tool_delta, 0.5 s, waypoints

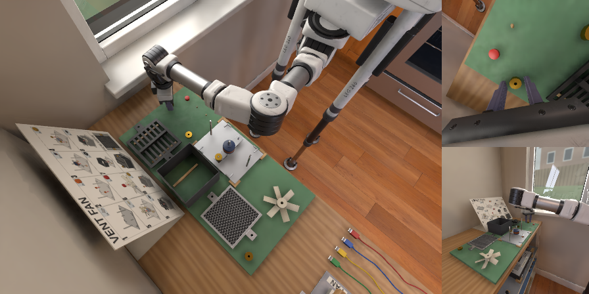R -179 772 514, 0 100 0, 11 0 -99, 36. Base. Camera 1625, 2 92 40, 100 -2 0

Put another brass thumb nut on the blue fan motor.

R500500505500500500464 B500500500
